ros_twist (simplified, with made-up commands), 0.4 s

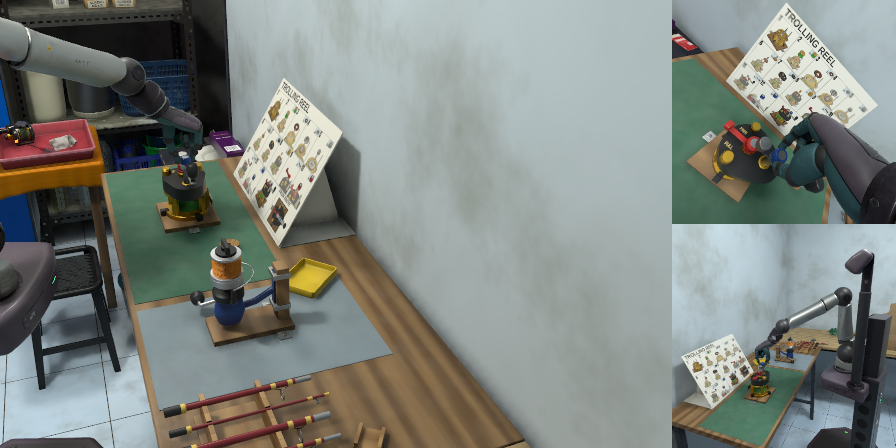R 379 394 175, 0 0 -100, 88 48 0, 9, tips 15 30 124, 17 63 127, 6 45 69, -10 42 62, -21 40 56. Base. Camera 639 -1053 794, 5 88 -48, 100 -5 3

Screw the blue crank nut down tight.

twist: {linear: {x: 0.000, y: 0.000, z: 0.000}, angular: {x: 0.00, y: 0.00, z: 0.00}}
gripper: {position: 0.016}
thumb: {thumb_x: -0.014, thumb_y: -0.045, thumb_z: 0.010}
index: {index_x: -0.001, index_y: 0.046, index_z: 0.009}
middle: {middle_x: 0.000, middle_y: 0.000, middle_z: 0.000}
ring: {ring_x: 0.000, ring_y: 0.000, ring_z: 0.000}
little: {little_x: 0.000, little_y: 0.000, little_z: 0.000}
cmd_vel: {linear: {x: 0.000, y: 0.000}, angular: {z: 0.000}}
